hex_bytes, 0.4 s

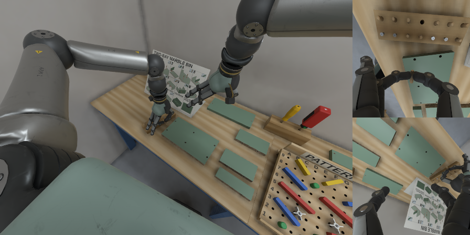R 146 346 367, -3 98 18, -100 -2 -7, 92, tips 0 -58 145, 23 102 129, 0 51 146, -23 102 129. L -65 546 416, 5 99 -10, 78 2 63, 2, tips 0 12 129, 23 -89 140, 0 -7 130, -23 -87 140. Base. Camera 636, 0 77 64, 100 0 0

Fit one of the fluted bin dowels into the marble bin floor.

87D93C88080167E3D67DA80087B80380080080080074F8008008008006C78176F97D154E9BFFFF800800800800800800800800800800800800800800800
